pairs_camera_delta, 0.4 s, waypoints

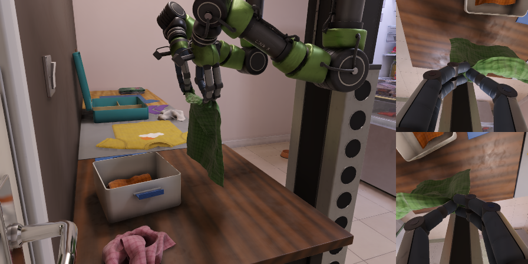R -37 -143 931, 16 95 26, -19 -23 95, 0, tips 0 -17 142, 12 -5 143, -12 -6 142. L 31 -87 747, 14 90 40, -45 -31 84, 0, tips 0 15 143, 12 4 143, -12 3 143. Base. Camera 425, 1 -96 -28

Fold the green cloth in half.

R: position x=+0 y=+0 z=+0 thumb thumb_x=+0 thumb_y=+21 thumb_z=-10 index index_x=+0 index_y=-14 index_z=-9 middle middle_x=+0 middle_y=-12 middle_z=-8 | L: position x=+0 y=+0 z=-1 thumb thumb_x=+0 thumb_y=-23 thumb_z=-13 index index_x=+0 index_y=+15 index_z=-10 middle middle_x=+0 middle_y=+15 middle_z=-8 | base forward=+0 left=+0 turn_left=+0.0
